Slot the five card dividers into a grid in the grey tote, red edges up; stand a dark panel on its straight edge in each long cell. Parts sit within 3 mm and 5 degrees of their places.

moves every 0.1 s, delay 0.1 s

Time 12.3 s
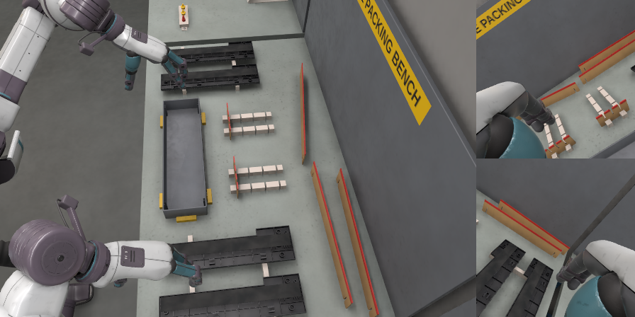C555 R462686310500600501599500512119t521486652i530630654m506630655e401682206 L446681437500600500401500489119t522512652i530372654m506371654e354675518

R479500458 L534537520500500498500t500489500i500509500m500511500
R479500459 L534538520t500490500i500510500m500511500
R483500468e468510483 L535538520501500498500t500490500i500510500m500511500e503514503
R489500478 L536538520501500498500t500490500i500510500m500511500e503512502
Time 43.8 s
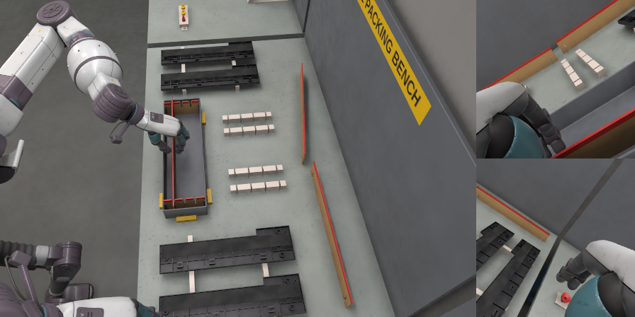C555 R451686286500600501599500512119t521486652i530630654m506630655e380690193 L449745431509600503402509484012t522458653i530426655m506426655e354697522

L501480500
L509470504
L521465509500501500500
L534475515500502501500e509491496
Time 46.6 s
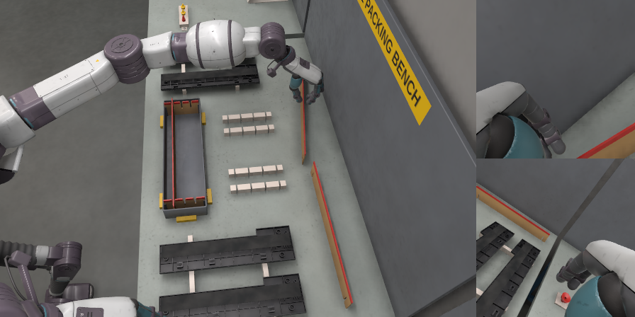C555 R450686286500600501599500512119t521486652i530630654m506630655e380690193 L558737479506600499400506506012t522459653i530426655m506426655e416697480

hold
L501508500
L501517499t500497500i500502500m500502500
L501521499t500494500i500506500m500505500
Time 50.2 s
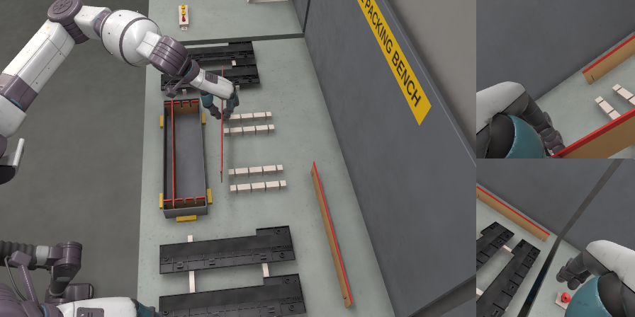C555 R451686286500600501599500512119t521486652i530630654m506630655e380691193 L486722445508600500400508494000t521451653i530433655m506432654e368689516

L452501477499497502500e482498507
L452502477499497502500
L455502479
L466505484500499501500
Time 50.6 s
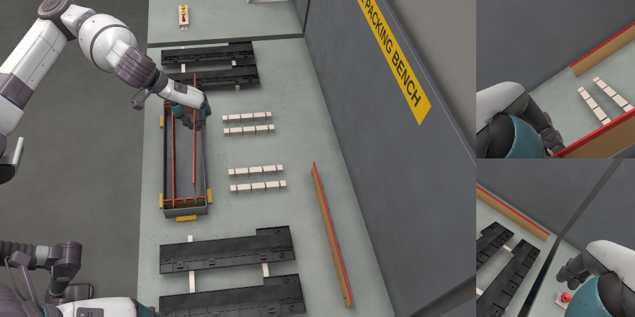C555 R451686286500600501599500512119t521486652i530630654m506630655e380691193 L465722436508600500401507490000t521451653i530433655m506432654e360688519

L478507490
L490506495
L497503498
hold
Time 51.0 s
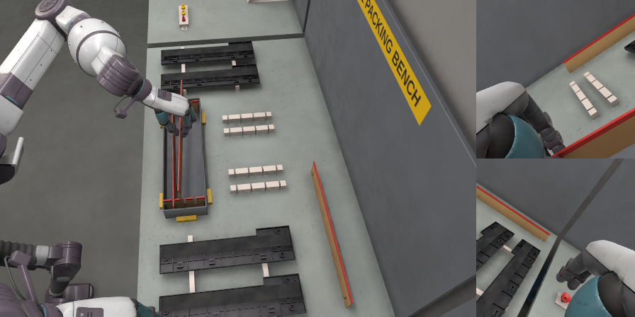C555 R451686286500600501599500512119t521486652i530630654m506630655e380691193 L457725432507600500401507489000t521451653i530433655m506432654e357690520

hold
L499506500500498500500
L498513500501496499500
L498521500e499503501
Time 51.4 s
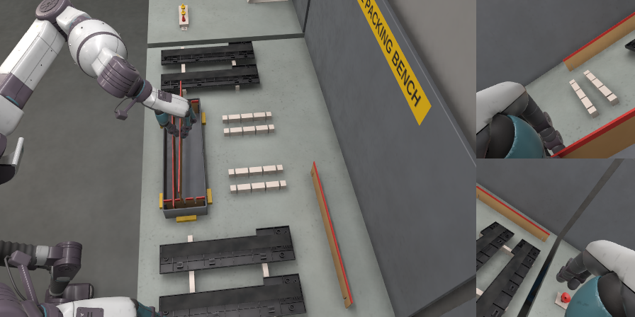C555 R450686286500600501599500512119t521486652i530630654m506630655e380691193 L457726432507600500401507487000t521451653i530433655m506432654e357690520

L499525500500499500500
L500525500
L500522500
L500513500
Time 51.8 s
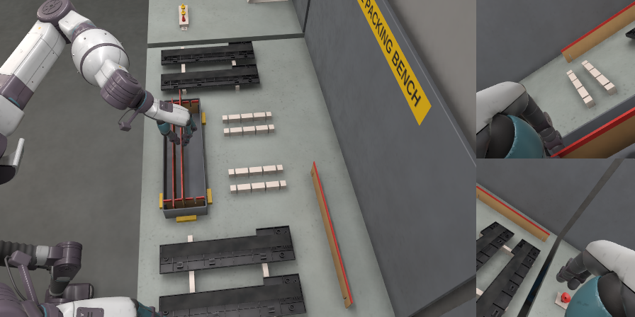C555 R451686286500600501599500512119t521486652i530630654m506630655e380691193 L457737432507600501401507485000t521451653i530433655m506432654e357693521

hold
hold
L499507500
L500514500
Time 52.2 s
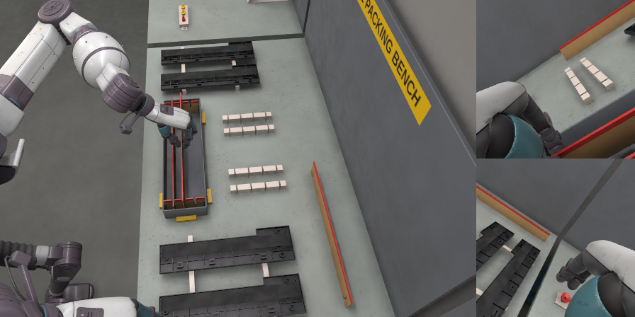C555 R451686286500600501599500512119t521486652i530630654m506630655e380691193 L457739432507600501401507485000t521451653i530433655m506432654e357694521

L500517500
L500515500t501491497i499507497m500503499
L500509500t500497499i500502499m500501499
L501502500t500501500i500499500m500499500
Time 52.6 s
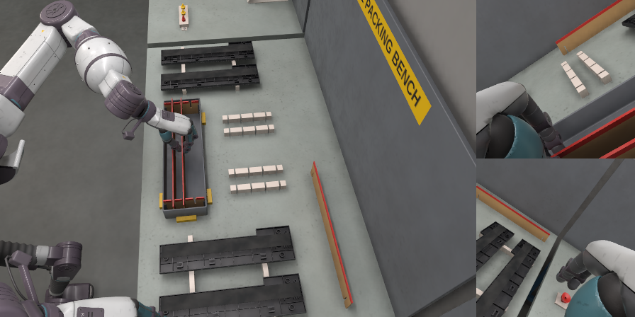C555 R451686286500600501599500512119t521486652i530630654m506630655e380691193 L457746432507600501401507485000t521451653i530433654m505432654e357696521

hold
Li500499500m500499500e500495499
Lt500501500i500499500m500499500
Lt500503500i500497500m500497500
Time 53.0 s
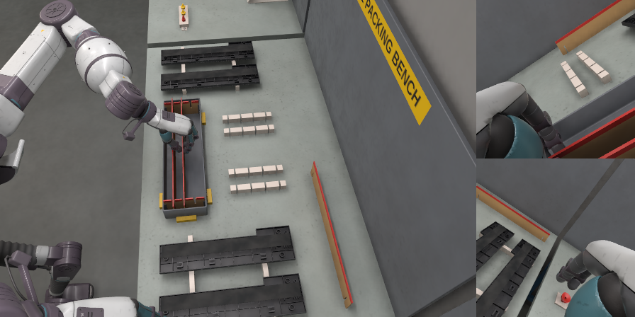C555 R451686286500600501599500512119t521486652i530630654m506630655e380691193 L457745432507600501401507485002t521453653i530431655m505430654e357696521

Lt500506500i500494500m500495500
Lt500507500i500495500m500496500
R500500500 Lt500507500
L499492500t500507501
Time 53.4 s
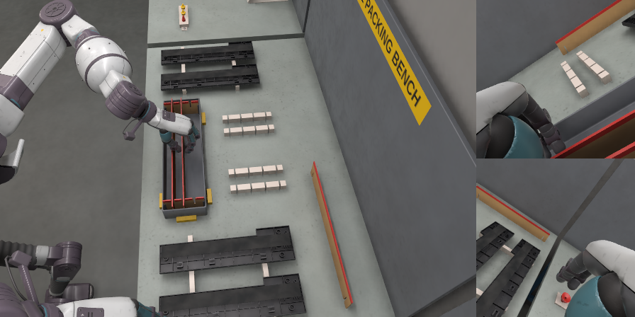C555 R451686286500600501599500512119t521486652i530630654m506630655e380690193 L457746432507600501401507485010t521456652i530426655m505426654e357695521

L500481500
L507470495t500503501
L518465489t500498500
L531474481t500496500e535482484
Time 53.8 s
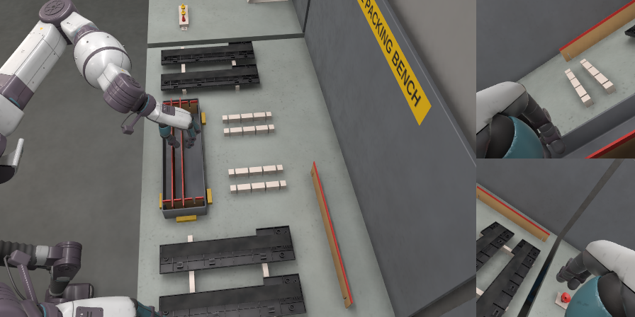C555 R450686286500600501599500512119t521486652i530630654m506630655e380690193 L458738432508600501401508485016t521462653i530426655m505426654e358693520

L541490475e544482478
L546501471
L547503471
L547503472
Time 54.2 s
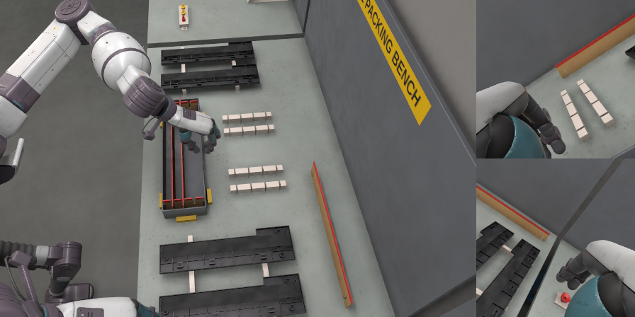C555 R451686286500600501599500512119t521486652i530630654m506630655e380690193 L477732420506600501401506485012t521458653i530426655m505426654e376686512

L547503472500501499500e543494469
L546503471e540495469
L546503471e538497468
L547504471e537498466
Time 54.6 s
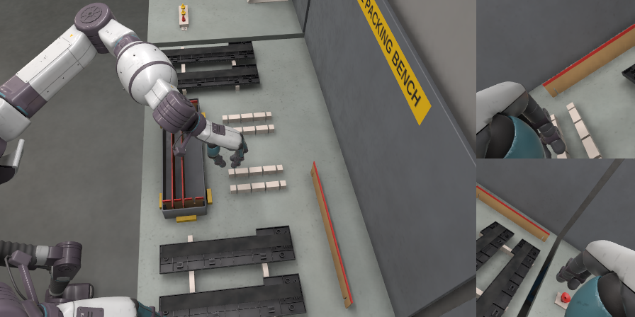C555 R451686286500600501599500512119t521486652i530630654m506630655e380690193 L497733408506600501401506486012t521458653i530426655m505426654e395684499

L547505472e535499465
L547503472e534500463
L547503472500501499500e532503463
L547503471e531505461
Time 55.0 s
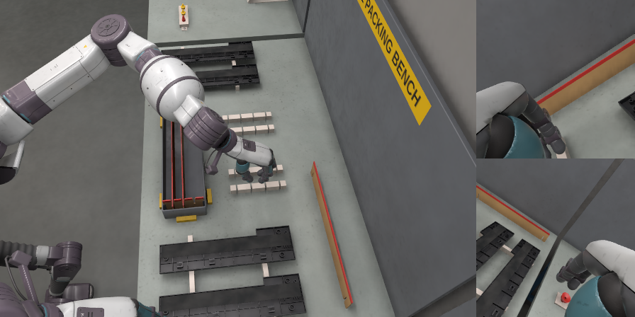C555 R451686286500600501599500512119t521486652i530630654m506630655e381691193 L517734396506600500401506486012t521458653i530426655m505426654e411683484

L547504472e530504458
L547504472e528504456
L547503472e526506455
L546504472e525507452
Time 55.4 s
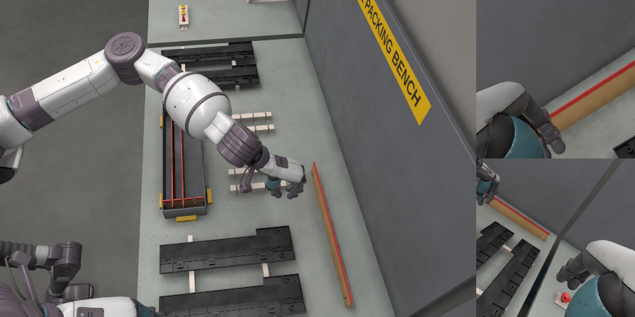C555 R451686286500600501599500512119t521486652i530630654m506630655e380691193 L537735384505600500401505487012t521458653i530426655m505426654e424685465

L547504472e523509449
L547503472e522508444
L546503472501501499500
L538503477
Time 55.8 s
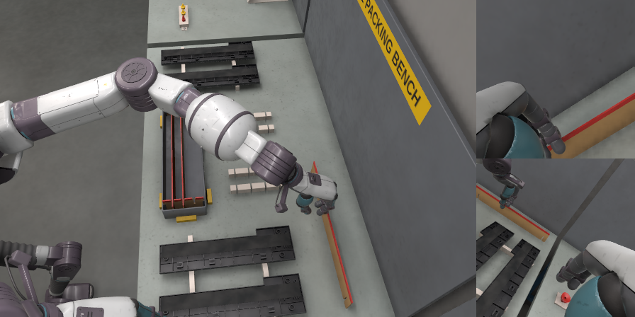C555 R451686286500600501599500512119t521486652i530630654m506630655e380690193 L557737372505600500401505487012t521458653i530426655m505426654e435688442

L529503483500500498500
L517502492
L507500498
L501499501
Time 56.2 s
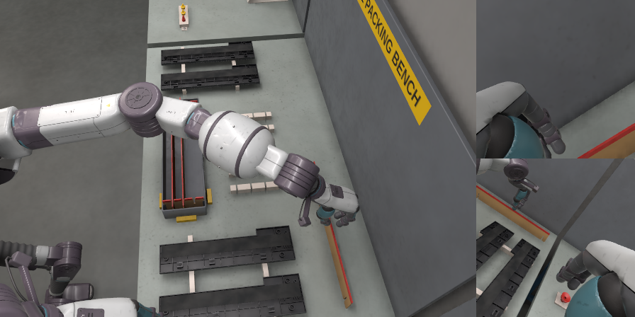C555 R451686286500600501599500512119t521486652i530630654m506630655e380690193 L567738365505600500401505488012t521458653i530426655m505425654e439692423

L500500501
hold
L500507500
L500515499t500499500i500501500
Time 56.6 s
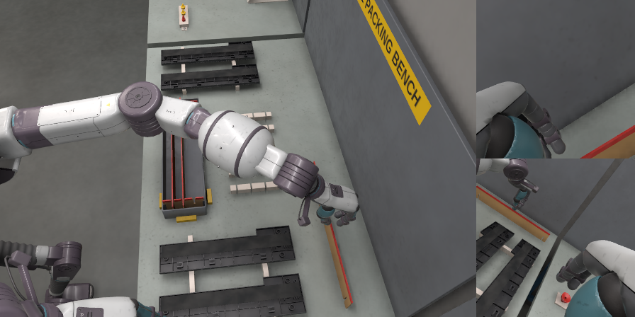C555 R451686286500600501599500512119t521486652i530630654m506630655e380690193 L567738365506600500401506488012t521458653i530426655m505425654e439692423

L500520500t500496500i500504500m500504500
L500520500t500495500i500505500m500505500
L500513500t500495500i500505500
Lt500495500i500506500m500505500
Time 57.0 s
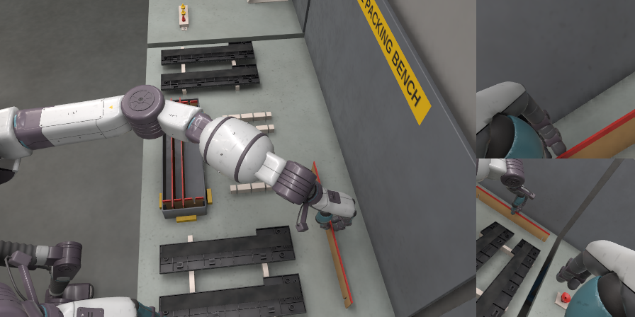C555 R451686286500600501599500512119t521486652i530630654m506630655e380691193 L567745365506600500401506488006t521455653i530429655m505428654e440696424

Lt500495500i500505500m500505500
Lt500500499i500501500m500505500
Lt501494498i499503498m501500499
Lt501489496i499506497m501501498
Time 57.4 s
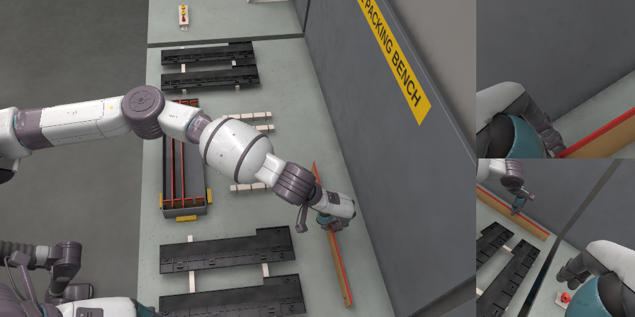C555 R450686286500600501599500512119t521486652i530630654m506630655e380690193 L567746365506600500401506488001t521454654i530433655m505433655e440696424

L500501500t502483495i499509497m501502498
Lt501485495i500509497e500497500
Li500510496m500504498
L500500500
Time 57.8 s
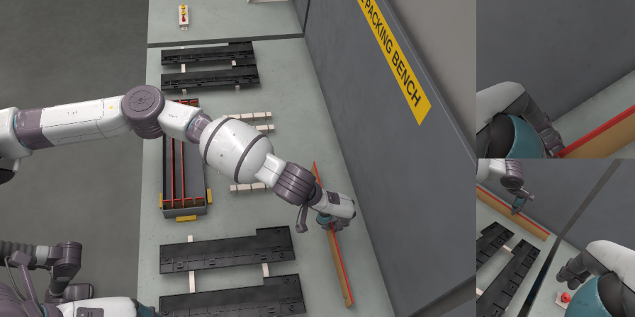C555 R451686286500600501599500512119t521486652i530630654m506630655e380691193 L567746365506600500401506488000t522451653i530433655m506432654e440696424

hold
L500491500
L500478500
L500462500
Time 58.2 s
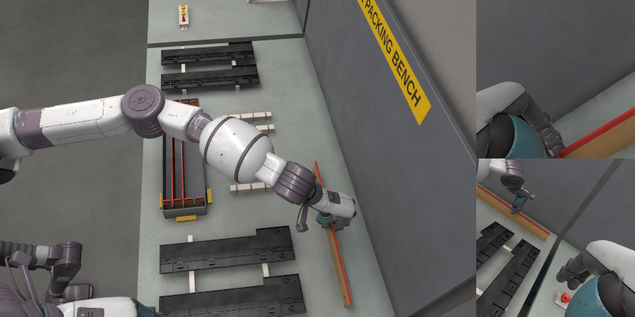C555 R451686286500600501599500512119t521486652i530630654m506630655e380691193 L567744365506600500401506488000t521451653i530433654m506432654e440695424

L499451501e497475493
L490451506
L477458515
L465476525
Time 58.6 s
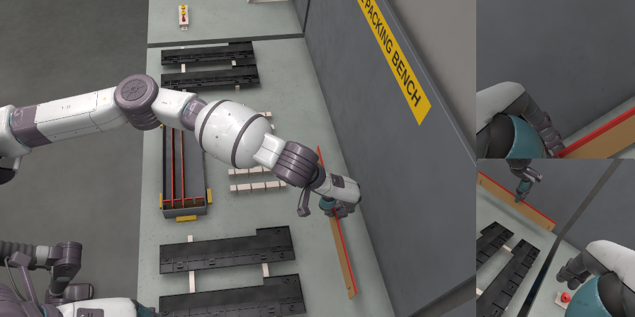C555 R451686286500600501599500512119t521486652i530630654m506630655e380691193 L564725367506600500401506488000t521451653i530433654m506432654e438686424

L457491531e480487564
L453501533e478490563
L452502532e475494560
L452502531e474497555
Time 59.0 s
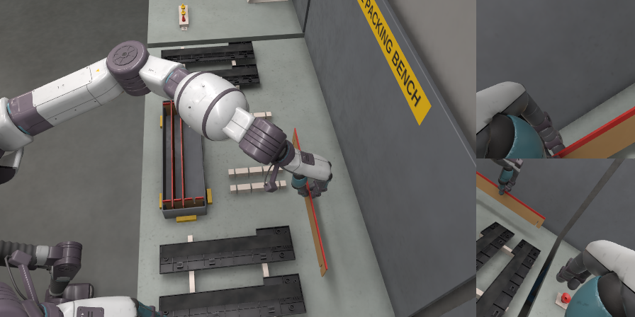C555 R451686286500600501599500512119t521486652i530630654m506630655e380691193 L546720379508600500401508488000t521451653i530433654m506432654e430680449

L453502532e471498553
L452503533e471501549
L452502533e469502547
L452502532e467500544
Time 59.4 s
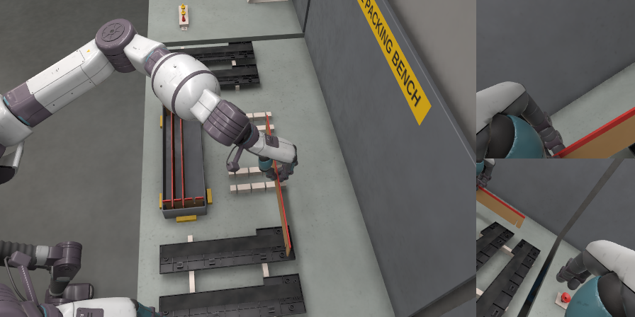C555 R451686286500600501599500512119t521486652i530630654m506630655e380691193 L526721393508600500401508488000t521451653i530433654m506432654e418679472

L452502531e466500541
L452502532e464502540
L452502532e462504539
L452502532e461507537
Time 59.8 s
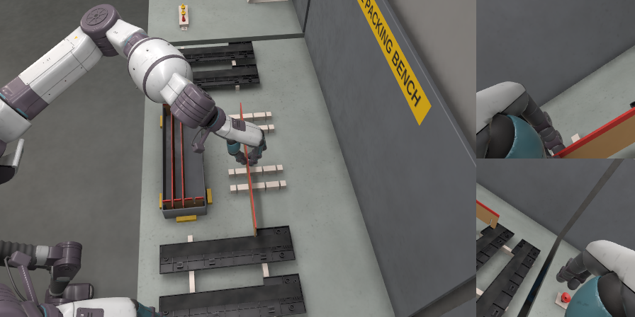C555 R451686286500600501599500512119t521486652i530630654m506630655e380691193 L508721404508600501401508488000t521451653i530433654m506432654e403679490

L452503532e459507535
L453503532e458509533
L453501532e455509532
L452502532e453510530
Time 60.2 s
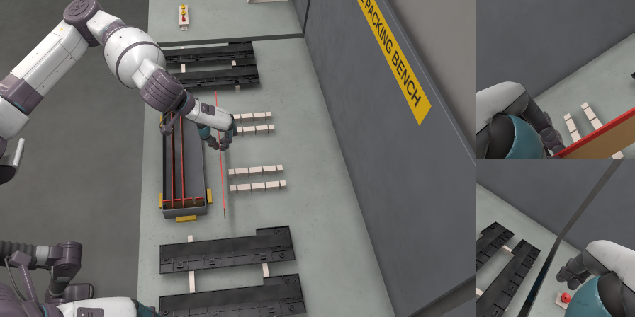C555 R451686286500600501599500512119t521486652i530630654m506630655e380691193 L488722418508600501401508488000t521451653i530433654m506432654e386682505

L453502531500501502500e452512528
L461504526e458510522
L472508518
L485508509
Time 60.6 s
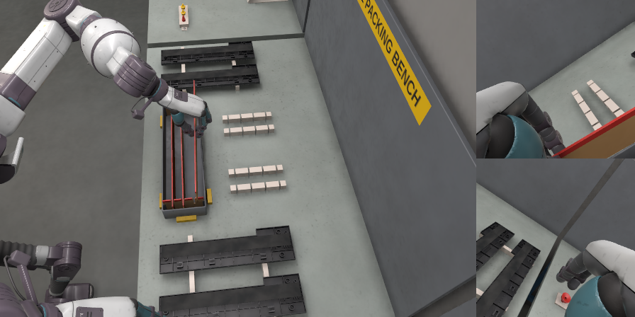C555 R450686286500600501599500512119t521486652i530630654m506630655e380691193 L467723431507600500401507489000t521451653i530433654m506432654e366687517

L495504503
hold
hold
L499506501500498500500
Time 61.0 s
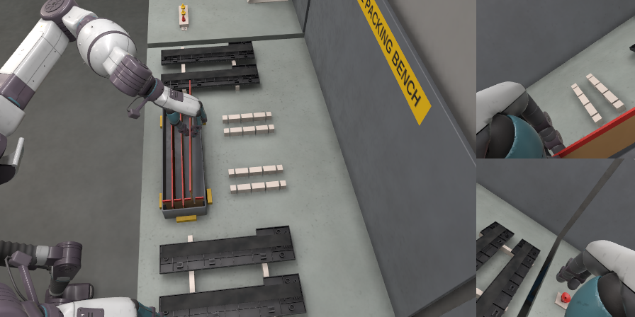C555 R451686286500600501599500512119t521486652i530630654m506630655e380691193 L465725433506600500401506489000t521451653i530433654m506432654e362689518

L498514501500497499500
L498522500
L499525500
L500524500
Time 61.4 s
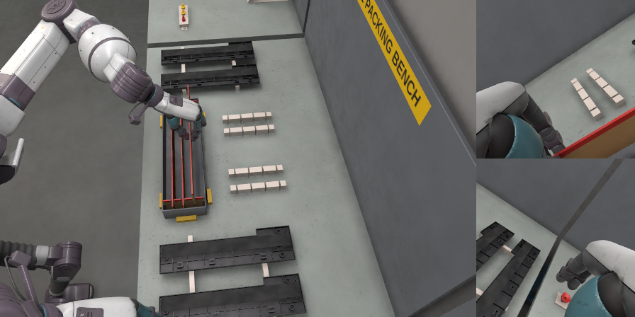C555 R451686286500600501599500512119t521486652i530630654m506630655e380691193 L464732433507600501401507486000t521451653i530433654m506432654e361691519

L500520500e500504500
L500511500
hold
L499500500
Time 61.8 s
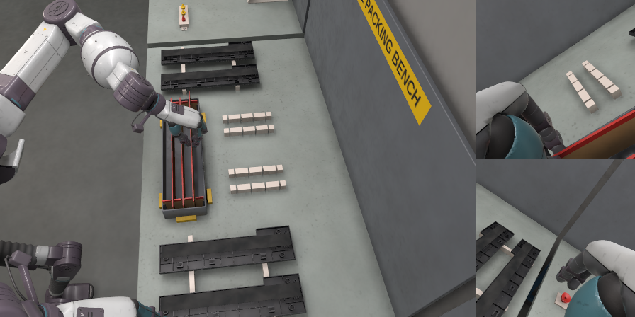C555 R451686286500600501599500512119t521486652i530630654m506630655e380691193 L464739433507600501401507486000t521451653i530433654m506432654e361693519

hold
hold
L500499500
L500497500
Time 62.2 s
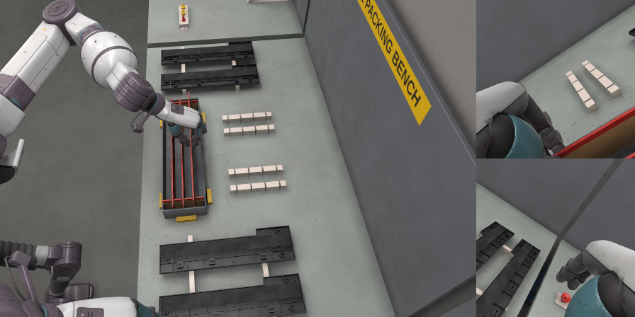C555 R451686286500600501599500512119t521486652i530630654m506630655e380691193 L464739433507600501401507486000t521451653i530433654m506432654e361693519

L500493501
L500490500
L500492500
hold
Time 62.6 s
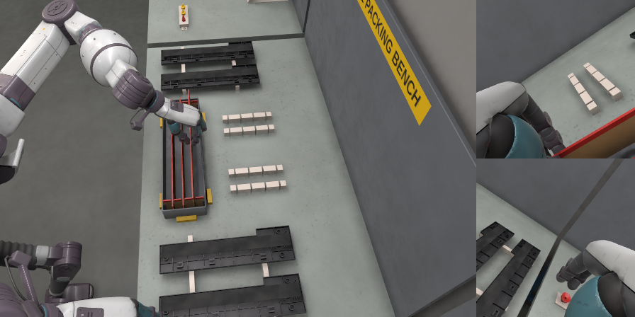C555 R451686286500600501599500512119t521486652i530630654m506630655e380691193 L464736433507600501401507486000t521451653i530433654m506432654e361693519

hold
hold
L500503500
L500506499
L500507499t502487495i499509497m500505498
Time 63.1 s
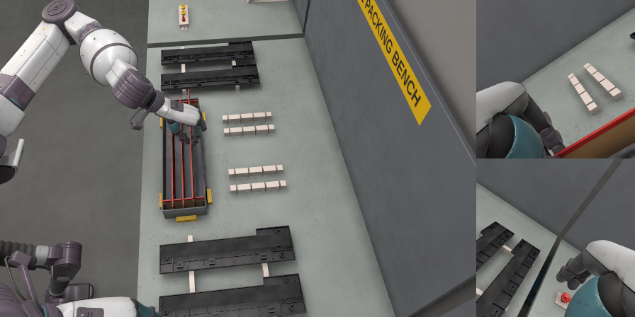C555 R451686286500600501599500512119t521486652i530630654m506630655e380691193 L464736433507600501401507486000t521451653i530433654m506432654e361693519

L500507500
hold
hold
hold
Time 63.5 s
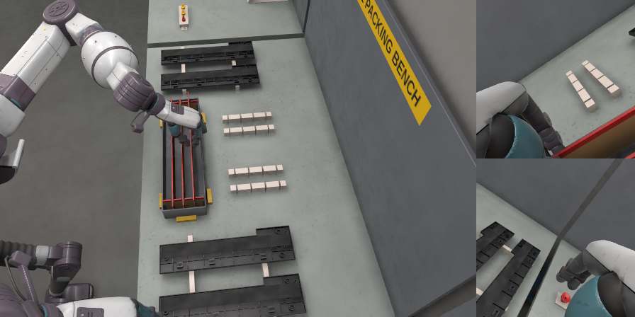C555 R451686286500600501599500512119t521486652i530630654m506630655e380691193 L464739433507600501401507486000t521451653i529433655m506432654e361694519

L500507500
L500514500
L500517500
L500515500t501490497i500506498m500503499
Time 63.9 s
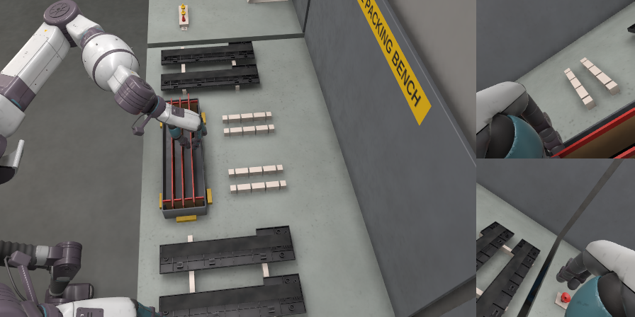C555 R451686286500600501599500512119t521486652i530630654m506630655e380691193 L464742433507600501401507486000t521451653i529433655m506432654e361695520

L500509500t500496499i500502499m500501499
L501503500t500501500i500499500m500499500
Le500497499
Lt500501500i500499500m500499500
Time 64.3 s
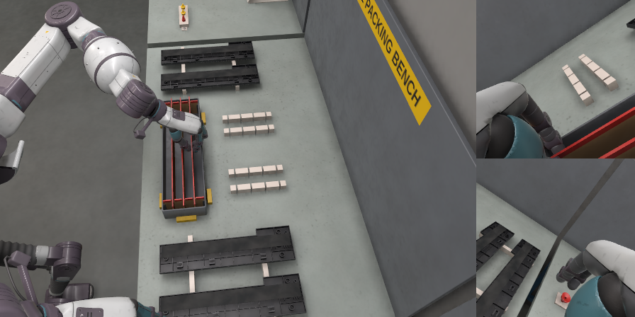C555 R450686286500600501599500512119t521486652i530630654m506630655e380691193 L464745433507600501401507486001t521453653i529432655m505431654e361697520

Lt500501500i500499500m500499500
Lt500503500i500497500m500497500
Lt501505500i500494500m500495500
Lt501506500
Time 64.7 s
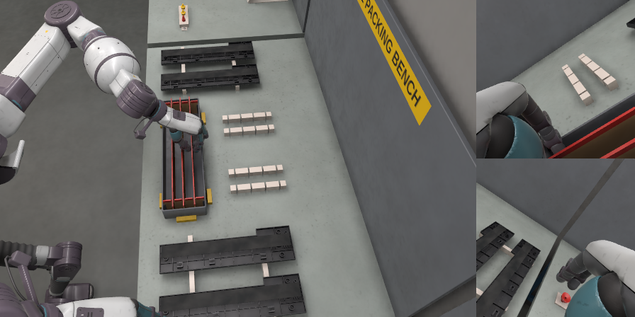C555 R451686286500600501599500512119t521486652i530630654m506630655e380691193 L464746433507600501401507486005t521455653i529430655m505429654e361696520

Lt501506500
Lt500506500
L499492500
L499480500t500508501i500499500m500497501
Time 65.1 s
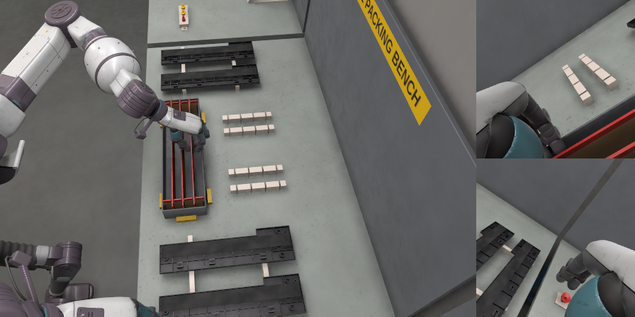C555 R451686286500600501599500512119t521486652i530630654m506630655e380691193 L465745433507600501401507486010t522457652i529426655m505427654e361696520

L500466503500498500500t500510501i500495500m500494501
L502457509500495502500i500492500m500492501e500482498
L504465521499491505500t500507500i500490500m500490500
L505481532498487507500i500492500m500492500
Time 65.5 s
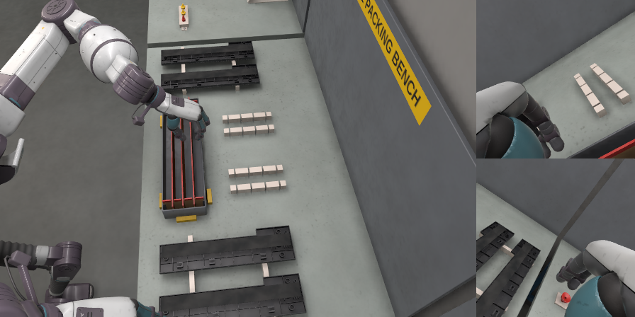C555 R450686286500600501599500512119t521486652i530630654m506630655e380691193 L465730436505600500402505481027t522467653i529420655m505419655e361691519

L506496539498484508500
L507500541498484509500
L506502540497484509500e498497500
L506502540497483508500
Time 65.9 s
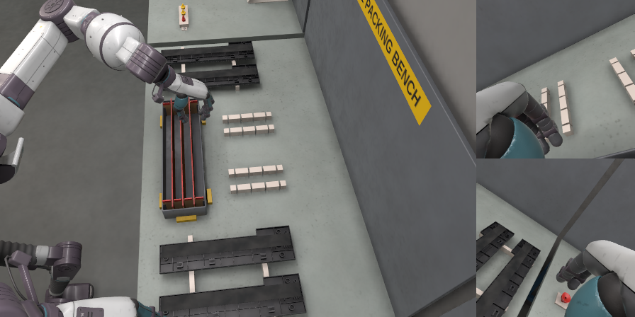C555 R451686286500600501599500512119t521486652i530630654m506630655e380690193 L467728452493600496409492460037t521471653i530413655m505413655e360690519

L506501541497483507500
L506502541496484507500
L506502541496484507500
L505502541496484507500e499498500
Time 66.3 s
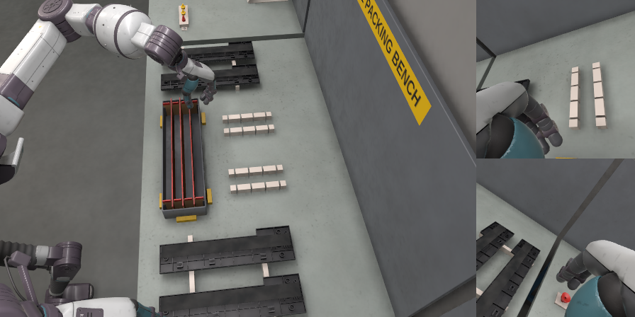C555 R450686286500600501599500512119t521486652i530630654m506630655e380691193 L468729469484598486423479440037t521471653i530413655m505413655e359690520

L505502541495483506500
L505502541495483506500
L504503542494484506500
L505502542494484505500
